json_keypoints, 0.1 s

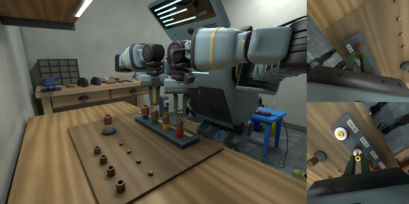R 400 -21 133, 0 -1 -100, -90 43 0, 16. L 400 139 126, 0 0 -100, 76 -65 0, 17. Base. Camera 780 526 308, -55 -80 -25, -82 57 -3
{"right": {"points": [400.2, -20.4, 252.5, 416.1, -29.2, 132.6, 383.7, -13.6, 132.5]}, "left": {"points": [399.9, 139.4, 245.9, 414.1, 127.4, 126.0, 386.1, 151.3, 125.9]}, "base": [0.0, 0.0, 0.000]}

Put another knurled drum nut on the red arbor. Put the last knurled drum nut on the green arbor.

{"right": {"points": [399.1, -20.2, 247.0, 413.0, -26.4, 127.1, 385.1, -15.9, 127.0]}, "left": {"points": [399.6, 138.4, 246.0, 411.0, 128.9, 126.0, 388.5, 148.1, 126.0]}}
